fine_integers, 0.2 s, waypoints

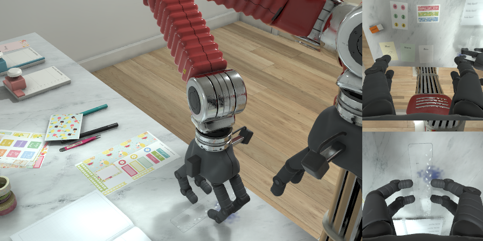R 452 -164 769, 0 0 -100, -3 100 0, 32, tips 18 -25 130, 18 23 130, -18 23 130, -18 -24 131. L 471 71 956, 0 0 -100, 0 -100 0, 126, tips 18 74 147, 18 -74 147, -18 -74 147, -18 74 147. Camera 850 235 1352, -52 -63 -57, -77 64 0
45226,-16376,76932,-396,31382,-2,3172,1842,-2486,13036,1842,2286,13012,-1842,2322,13029,-1842,-2384,13050,47055,7078,95585,31413,10,-20,12610,1842,7400,14658,1843,-7401,14657,-1842,-7402,14657,-1842,7407,14654

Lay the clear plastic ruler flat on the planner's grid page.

47567,-17719,78885,-407,31342,84,1691,1842,-2284,12935,1842,1864,12849,-1842,1863,12868,-1842,-1777,12869,47066,7071,95570,31414,10,-5,12610,1842,7400,14658,1842,-7401,14657,-1842,-7402,14657,-1842,7407,14654
